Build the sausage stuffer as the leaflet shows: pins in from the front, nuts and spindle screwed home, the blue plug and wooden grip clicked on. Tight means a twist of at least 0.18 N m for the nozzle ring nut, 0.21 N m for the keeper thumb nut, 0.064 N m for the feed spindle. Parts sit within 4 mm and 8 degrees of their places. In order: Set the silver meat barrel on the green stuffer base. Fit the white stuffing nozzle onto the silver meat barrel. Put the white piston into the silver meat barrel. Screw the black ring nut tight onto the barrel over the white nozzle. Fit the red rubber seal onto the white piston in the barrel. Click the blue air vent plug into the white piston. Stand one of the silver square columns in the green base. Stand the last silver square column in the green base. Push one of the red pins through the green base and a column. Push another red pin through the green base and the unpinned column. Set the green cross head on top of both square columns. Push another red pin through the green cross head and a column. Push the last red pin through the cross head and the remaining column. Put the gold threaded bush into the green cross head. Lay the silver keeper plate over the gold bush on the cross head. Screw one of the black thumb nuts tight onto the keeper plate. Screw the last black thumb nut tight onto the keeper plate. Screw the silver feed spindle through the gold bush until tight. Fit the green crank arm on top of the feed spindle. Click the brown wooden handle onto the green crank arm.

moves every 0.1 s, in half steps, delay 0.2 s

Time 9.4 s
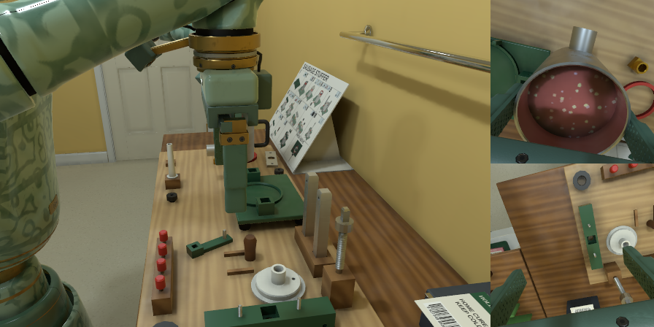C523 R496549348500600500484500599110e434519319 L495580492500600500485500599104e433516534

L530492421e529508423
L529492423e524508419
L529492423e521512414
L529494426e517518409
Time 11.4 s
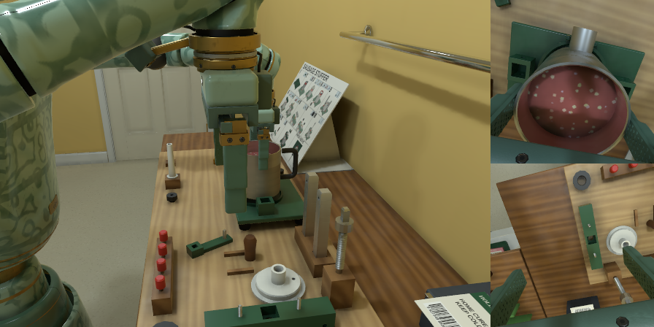C523 R496549348500600500484500599110e434519319 L509587457501600500485500599104e444528492

hold
L497496500
L497500500
L497502500
L498502499
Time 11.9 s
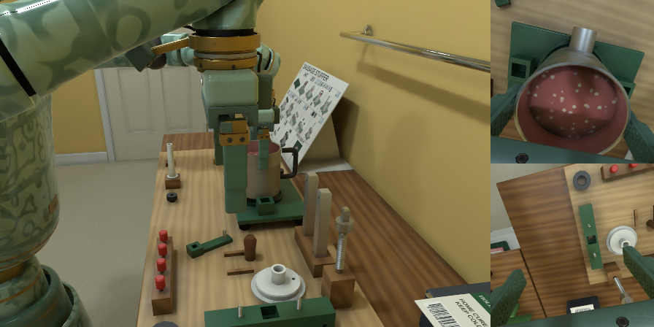C523 R496549348500600500484500599110e434519319 L508587457501600500485500599104e444529492

L497506500
L496506499
L497502500
hold
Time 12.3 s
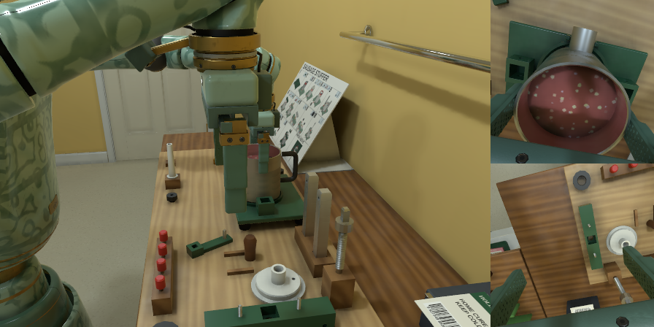C523 R496549348500600500484500599110e434519319 L509590457501600499485501599104e444530492

hold
hold
L497500500500500500510
hold
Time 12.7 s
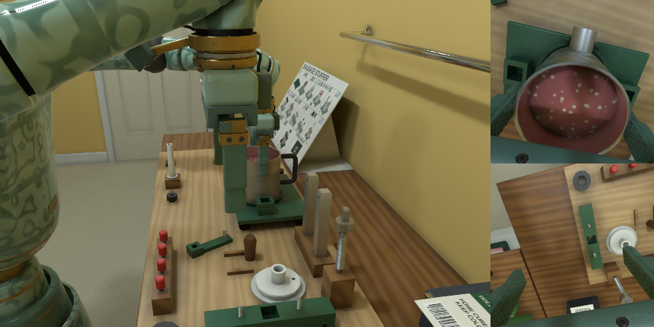C523 R496549348500600500484500599110e434519319 L509591457501600500485501599104e444530492

hold
hold
L498492499
L498480499
L497462500
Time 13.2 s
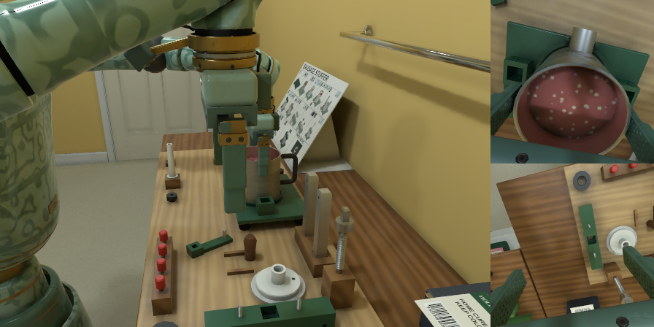C523 R496549348500600500484500599110e434519319 L508591457501600500485501599110e444530492

L499444502
L492442507495508496460
L480458515491522492460
L465482528486540489460
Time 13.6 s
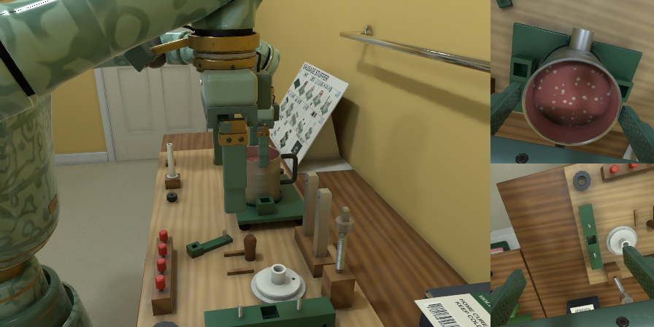C523 R496549347500600500484500599110e434519319 L508581457501600499486501599110e444525495

L449504538480556484465
L438516545475566480500e461522653
L434522547474570479500e449540642
L431524544472572480500
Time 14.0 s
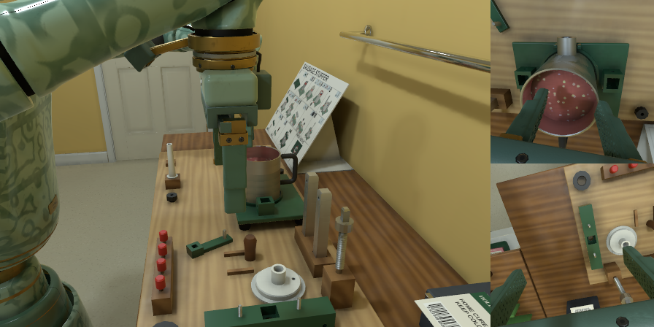C523 R496549348500600500484500599110e434519319 L500579463509599486520512597042e439524524

L432524543472572480500
L429522546474572479500
L428522547474572479500
L428524547474572481500
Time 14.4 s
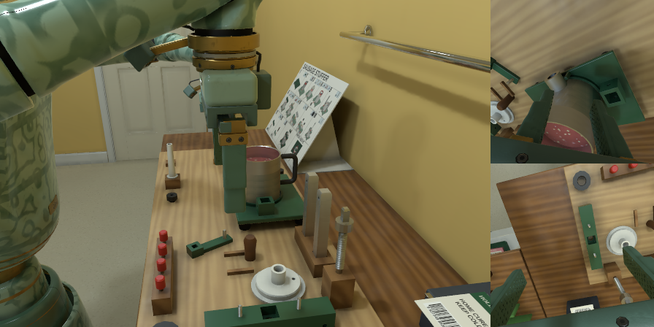C523 R496549347500600500484500599110e434519319 L486584473511591461569521569042e426537548

L425524548475572480500
L425524548474572479500
L424524549474572479500
L428524545474568481500
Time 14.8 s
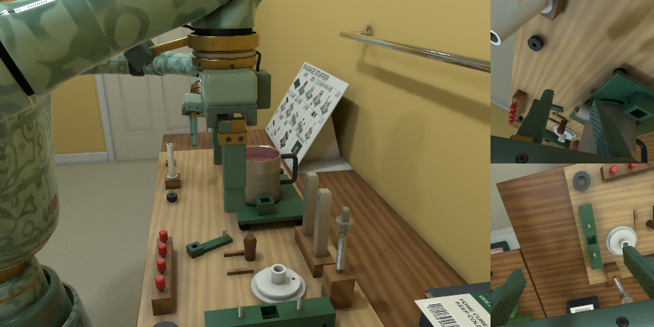C523 R496549348500600500484500599110e434519319 L471589484499582442596516521042e411548560

L436524538477560484500
L450524521484544487500
L465526502492526494500
L478522492496514499500
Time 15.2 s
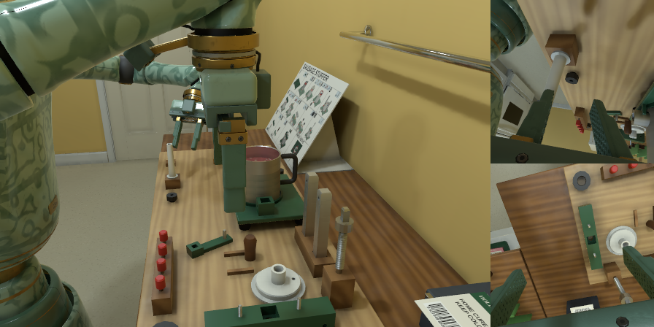C523 R496548348500600500484500599110e434519319 L457594493480572434596502473042e403554564

L489516488
L496510492500500500500
L497504497
hold
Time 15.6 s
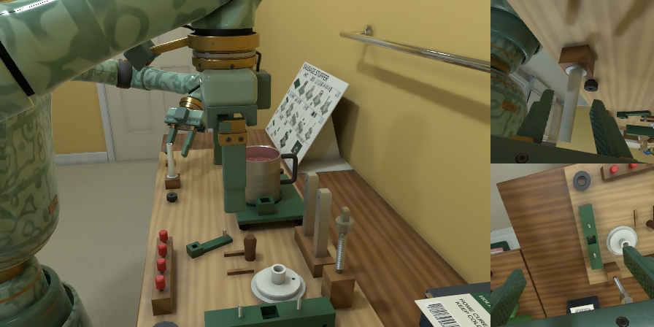C523 R496549348500600500484500599110e434519319 L453598491475571434593499464042e402556563

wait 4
L500500500
hold
hold
L500500500
hold
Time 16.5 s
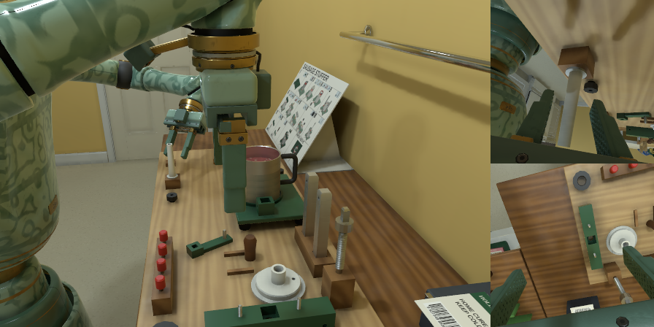C523 R496548348500600500484500599110e434519319 L453599491476571434594499465042e402556563

L500502497
L496512486
L492522475
L490524471
L490522477
L493516484498500499500
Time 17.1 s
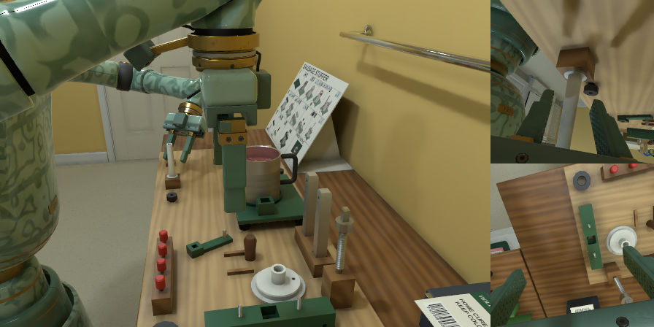C523 R496548348500600500484500599110e434519319 L452602488476571434594499465042e403559562

L495512491
hold
L500500497
L498498499500500500460
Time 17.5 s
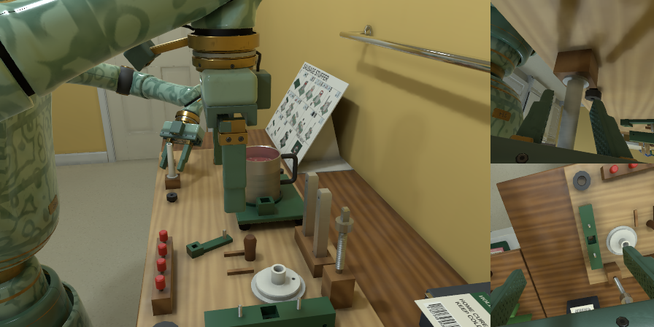C523 R496548348500600500484500599110e434519319 L451606485476570433594499465042e403561561

L498498499500500500460
L500498500500500500466e503492500
hold
L499498502
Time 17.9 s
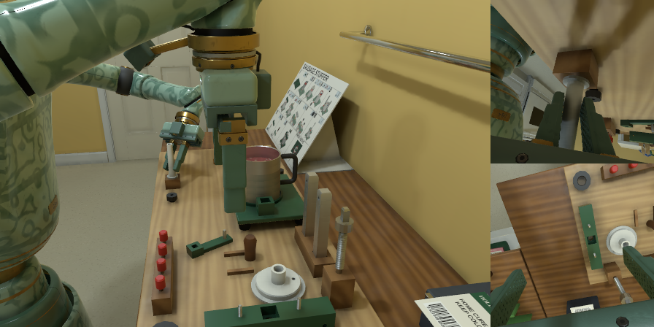C523 R496548348500600500484500599110e434519319 L451606484476570433594499465017e403560561

L499488502
L500474500
L498468499
L498466499
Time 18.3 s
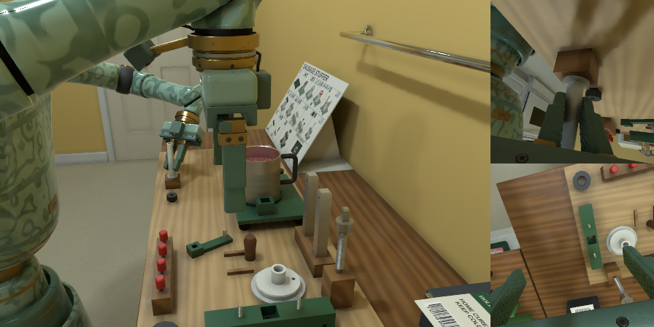C523 R496549348500600500484500599110e434519319 L451604485476570433594499465017e403559561

L500464500
L499464502
L497472500
L498482499
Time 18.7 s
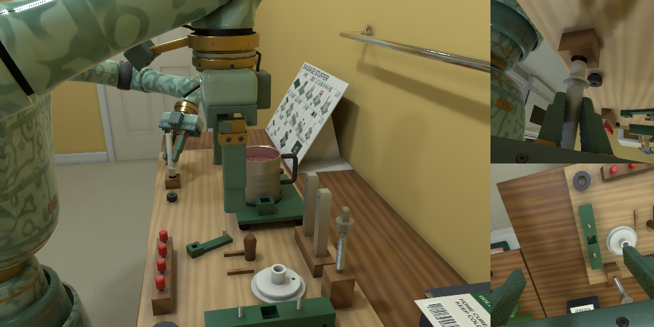C523 R496548348500600500484500599110e434519319 L451596484476570433594499465017e404556562

L500490500
L500496500
hold
hold
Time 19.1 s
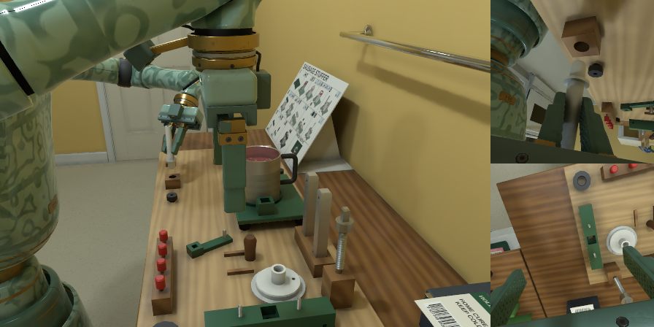C523 R496549348500600500484500599110e434519319 L451593485476570433594499465017e404554563

L503504493508506491500
L508510481516514480500
L515518469529522467500
L521524461539530455500
L525524456543534447500
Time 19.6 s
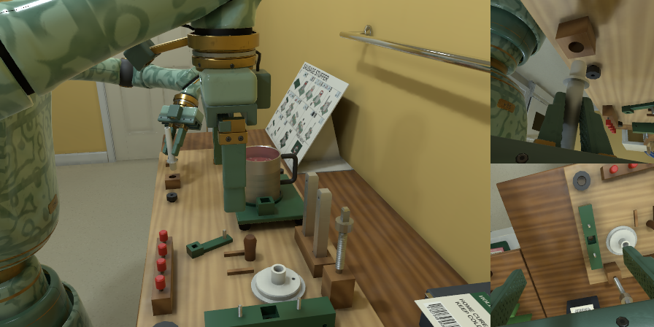C523 R496548348500600500484500599110e434519319 L452595482479578441590493458017e409554560

L528522453544534446500
L531520453545534444500
L531518453544534446500
L531516453544536446500
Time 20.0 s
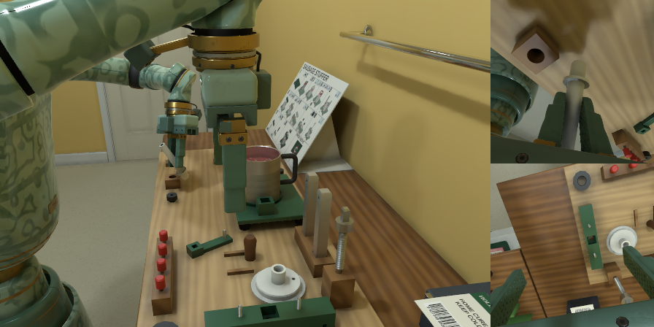C523 R496548348500600500484500599110e434519319 L457600472502596472570479432017e422554549

L531516453545536444500
L530514450544534446500
L530510450543534447500
L531508456539530452500
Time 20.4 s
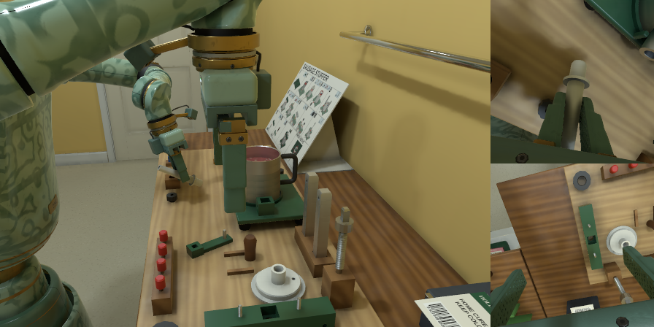C523 R496548348500600500484500599110e434519319 L464605461538593498540482410017e433554532

L530506463533526460500
L533504478521518474500
L532502492511510486500
L526500500
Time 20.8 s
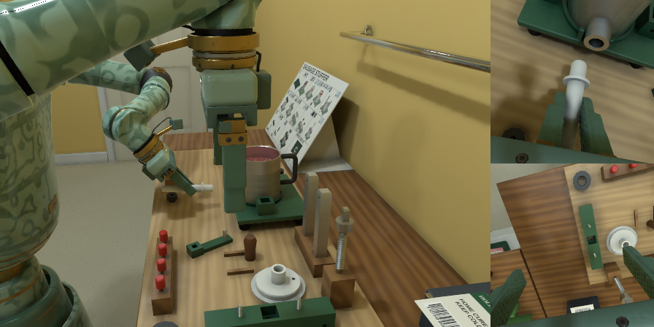C523 R496549347500600500484500599110e434519319 L471606452566574509517497401017e438556519

L516500503
L507498501
L502498501500500497500
hold
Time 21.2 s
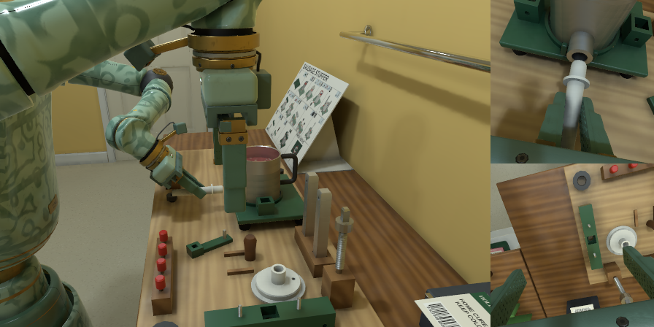C523 R496548348500600500484500599110e434519319 L476607452569571510514500401017e438556518

L499500502500500500500
hold
L500500500500500500504
L502500501499500502500
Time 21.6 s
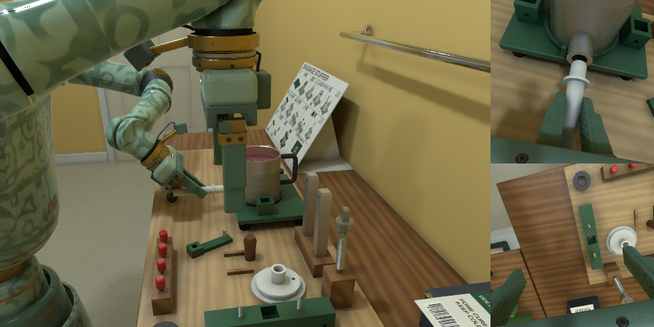C523 R496548348500600500484500599110e434519319 L476606452570571510514499401017e438556518

L504500501500500503500
L509498502
L509498502
L510498503
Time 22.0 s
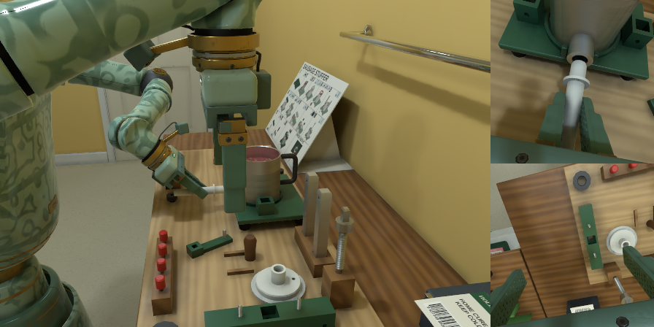C523 R496548348500600500484500599110e434519319 L477607452569572510514500401017e438556519

L513498503
L516500503
L516500503
L516500503
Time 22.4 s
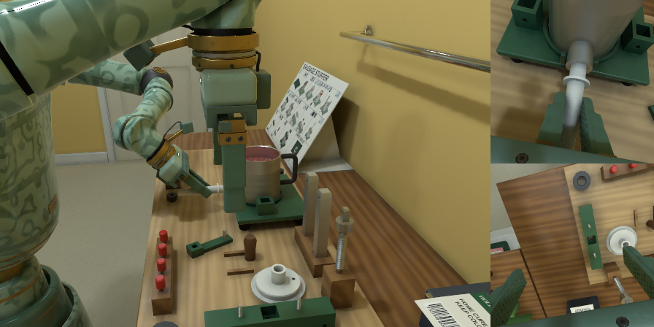C523 R496548348500600500484500599110e434519319 L480606453569571510514500401017e438555519

L516500503
L509498502
hold
hold
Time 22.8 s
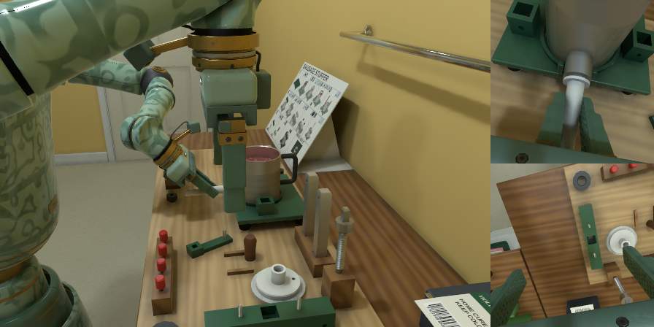C523 R496548348500600500484500599110e434519319 L483607453569572510514500401017e438555519

hold
L500498500500500500513
hold
hold
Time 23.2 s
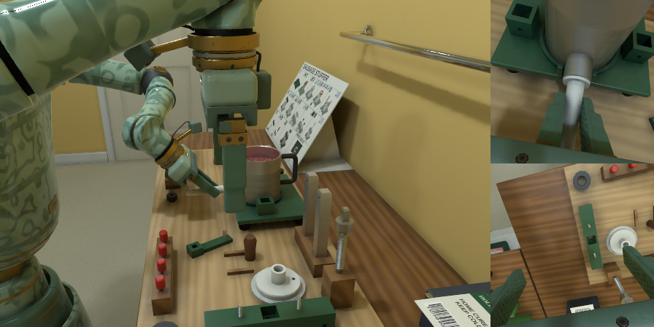C523 R496548348500600500484500599110e434519319 L484606453569572510514500401029e438555519

hold
L497498500
L491494498
L484484497
L474472497
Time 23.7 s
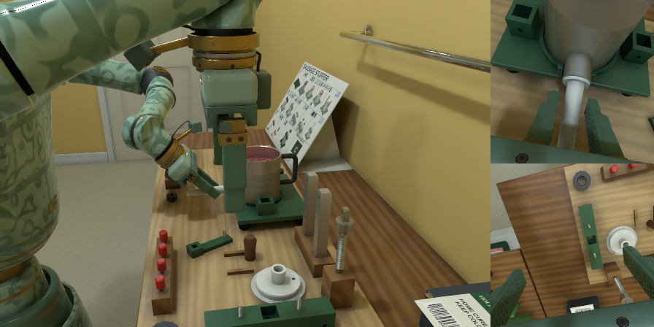C523 R496549348500600500484500599110e434519319 L483606453569572510514500401030e438555519

L467466496
L471470495
L480478496
L488490498
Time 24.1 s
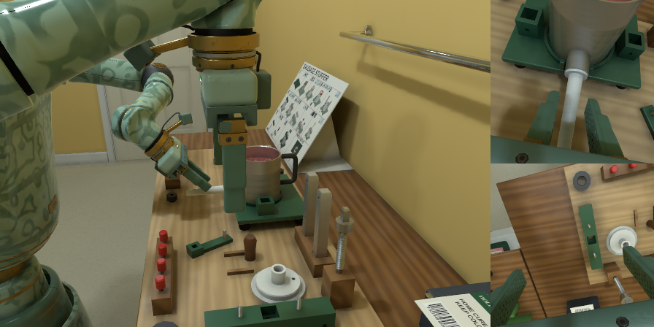C523 R496548348500600500484500599110e434519319 L477600452569572509514500401030e439552519

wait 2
L500498500
L500498503
L498498519499500504500
L496498543497500513500
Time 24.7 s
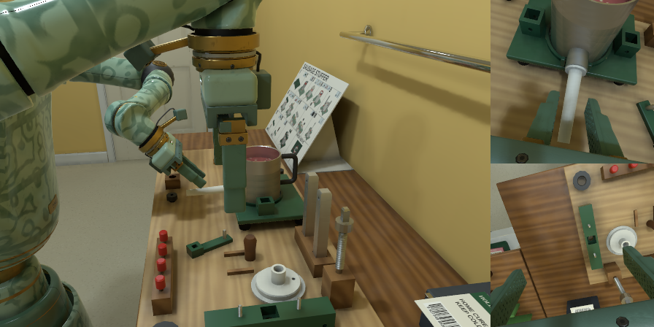C523 R496549348500600500484500599110e434519319 L476599452569572510514500401030e439551519

L494498577497500523500
L490498605496500530500
L488498616494500533500
L488496619494500536500
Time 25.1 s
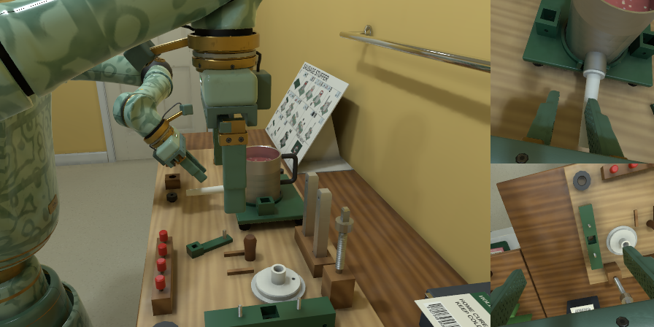C523 R496549347500600500484500599110e434519319 L475598464560580508514500401030e433548535

L490496621494498536500
L488496619494498536500
L488494619495500535500
L487492621495500535500
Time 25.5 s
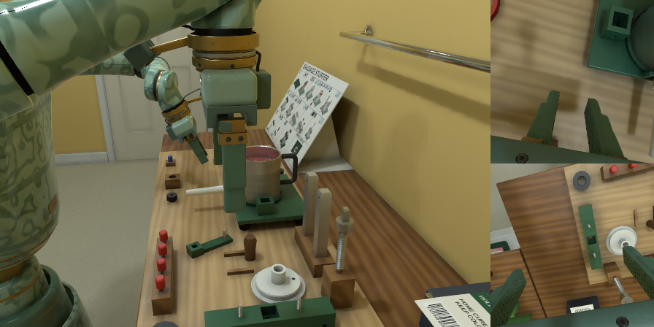C523 R496548348500600500484500599110e434519319 L473598490537593505514499401030e418543554

L487494618497500536500
L487494611495500535500
L490494585497500526500
L495496557499500517500
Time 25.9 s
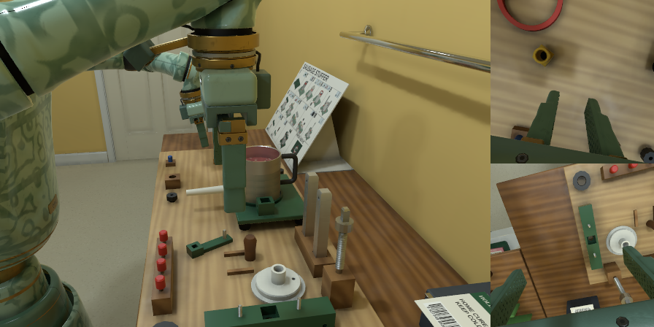C523 R496548348500600500484500599110e434519319 L471597516511599501514499401030e408540563

L497498529
L498498509500500503500
hold
hold
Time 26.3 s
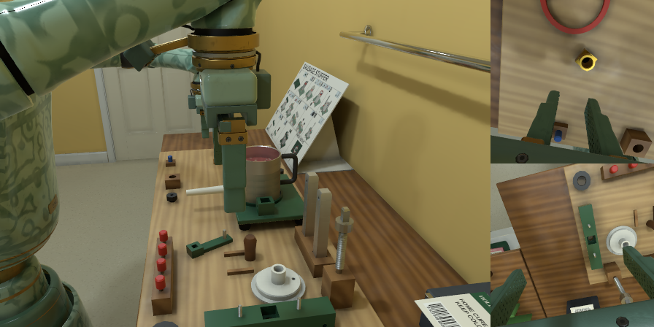C523 R496549348500600500484500599110e434519319 L471596527501600499514499401030e407539564

hold
R499500502500498500500
R502500504501494498500
R504500508503488497500
R504502514503482497500
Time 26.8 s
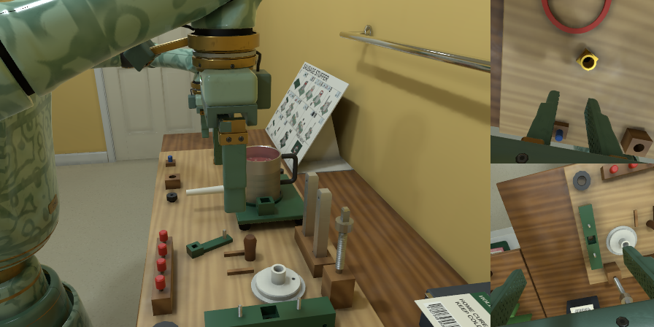C523 R496549348501600500483500599110e434519319 L471596527500600499514499401030e407539563

R506502518504476495500e502496501 Le500502500
R510502523508470493500e500494503
R512502530509464492500e502500501
R513504538509460489500e502502504
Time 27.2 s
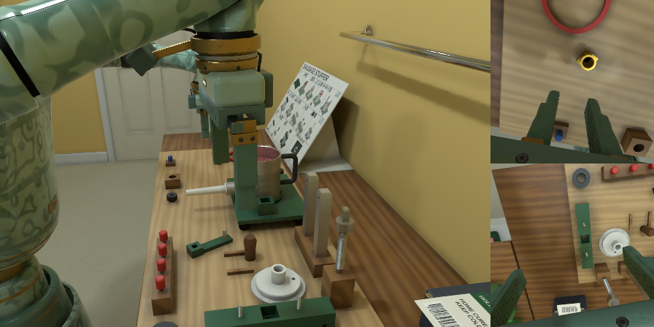C523 R497549351503600503468498595110e435519319 L471596527500600499514499401030e407540563

R513502547511454486500e502498504
R514502555514450486500e502498504
R515500561518448484500e503500505
R515498571522444479500e503498503 Le500500500
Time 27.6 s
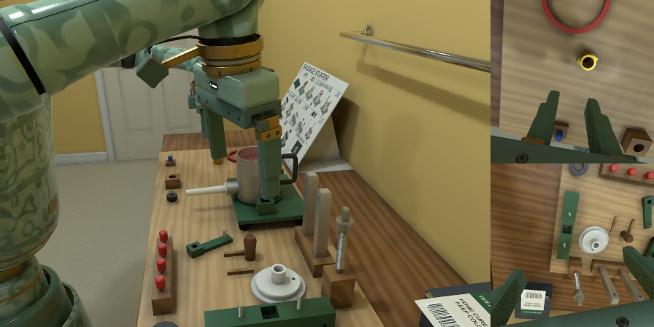C523 R501550360509599513439495579110e436518320 L471596527500600499514499401030e407540563

R513494580525444476500e502500504
R511488588527444473500e503500505
R507480596531444468500e503496505 Le500496500
R504472603535444464500e502494507
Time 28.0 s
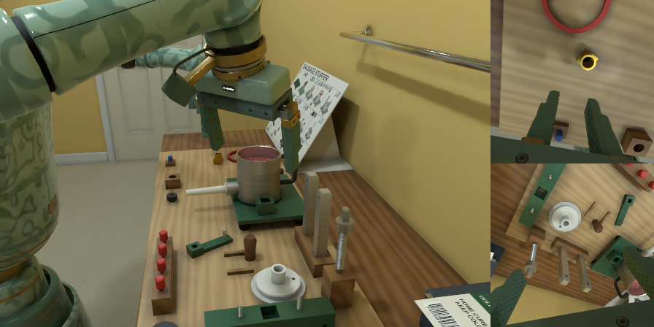C523 R504550376515593533412497547110e437518321 L471596527500600499514499401030e407539563

R502466605539450462500e503498505
R502456605541456459500e503498505
R501446601542462457500e505498507
R502438597547468455500e508500506 Le500496500
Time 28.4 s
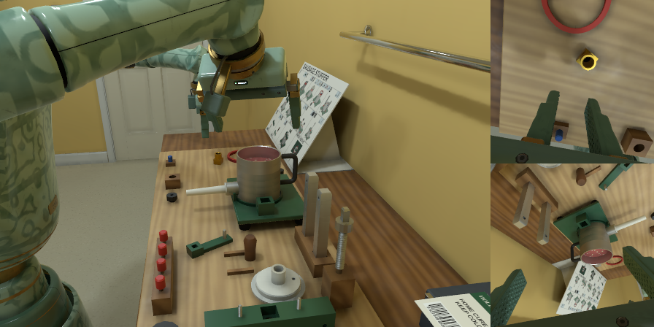C523 R506544399519577561402516511110e438517323 L471596527500600499514499401030e407539564

R507432590548478454500e505502507
R515428577548490454500e505500507 Le499498502
R522428562544500456500e505500507
R530432545540510457500e507500508 Le500508500
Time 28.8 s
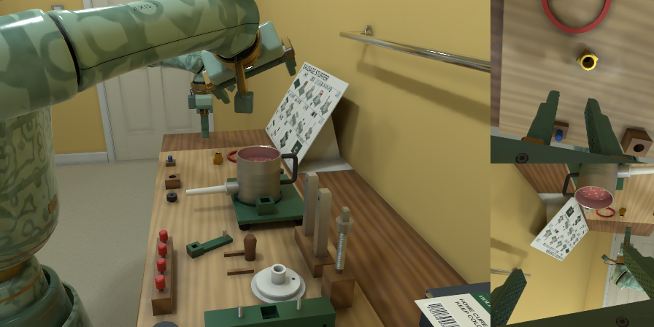C523 R507530419525545586412547501110e440516325 L471596527500600499514499401030e407539564

R540438530534522461500e505496509
R552452512528532466500e507498508 Le500506500
R558468495518540471500e507500508
R562492478508550478500e508498509
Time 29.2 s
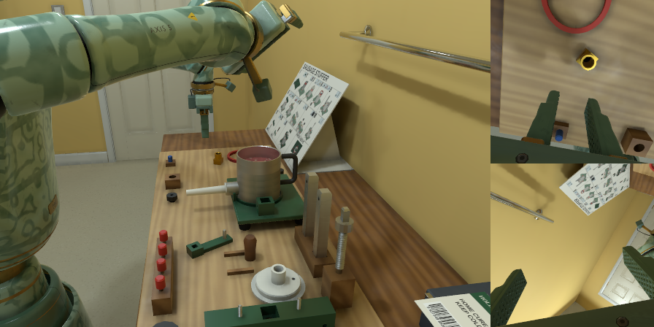C523 R515516428543511590431568524110e441515327 L471596527500600499514499401030e407540564

R562512465497554485500e507498508
R560536451483556492500e507496511
R548552444473556499500e505494509
R536562439463556504500e507490513
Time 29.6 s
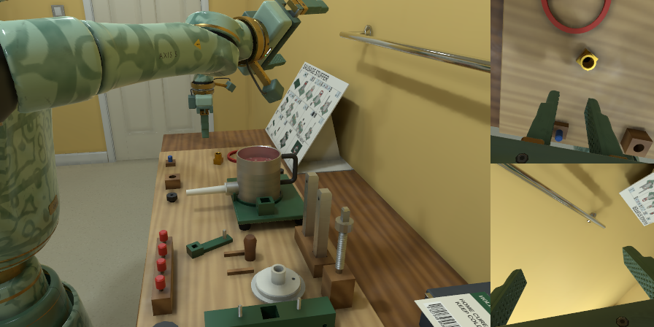C523 R528516422572500569455576546110e443514329 L471596527500600499514499401030e407540564

R522560441455550508500e509488518
R507552444450546511500e511486522
R498546442448542517500e511486522
R495540439449538525500e514492524
